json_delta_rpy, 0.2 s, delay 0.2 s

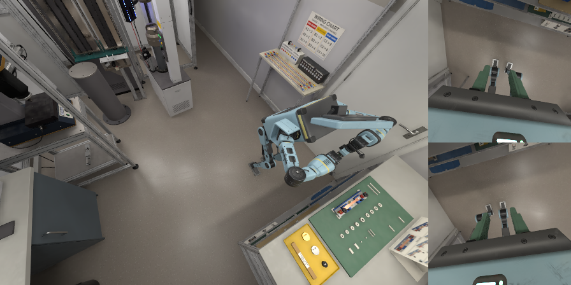R 362 -136 934, 2 0 -100, 1 -100 0, 45. L 370 129 929, 2 0 -100, 0 -100 0, 42. Base. Camera 339 -1025 1997, -42 27 -87, 46 88 5

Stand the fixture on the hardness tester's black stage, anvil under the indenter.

{"right": {"position": {"x": 44.7, "y": 0.6, "z": -2.4}, "rotation": {"roll": 1.2, "pitch": -8.6, "yaw": 1.7}}, "left": {"position": {"x": 43.8, "y": -3.2, "z": -0.3}, "rotation": {"roll": 0.7, "pitch": -8.9, "yaw": 0.8}}}
